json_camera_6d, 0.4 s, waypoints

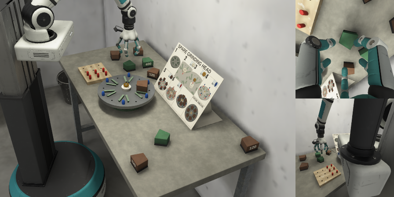R -113 -289 2017, -2 81 58, 100 -2 7, 80, tips 0 -48 147, 45 -15 147, 28 39 147, -28 39 146, -45 -15 146. Base. Camera 1082, 2 -81 -58
{"arm": {"position": [-0.113, -0.289, 2.017], "rotation": [-0.070, -0.582, 0.810, 0.997, -0.022, 0.071], "gripper": 0.080, "thumb": [0.000, -0.048, 0.147], "index": [0.045, -0.015, 0.147], "middle": [0.028, 0.039, 0.147], "ring": [-0.028, 0.039, 0.146], "little": [-0.045, -0.015, 0.146]}, "base": [0.000, 0.000, 0.000]}

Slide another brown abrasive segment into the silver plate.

{"arm": {"position": [0.020, -0.207, 1.999], "rotation": [-0.414, -0.536, 0.736, 0.910, -0.227, 0.346], "gripper": 0.081, "thumb": [0.000, -0.048, 0.147], "index": [0.045, -0.014, 0.147], "middle": [0.028, 0.039, 0.147], "ring": [-0.029, 0.039, 0.146], "little": [-0.046, -0.015, 0.146]}, "base": [0.000, 0.000, 0.000]}
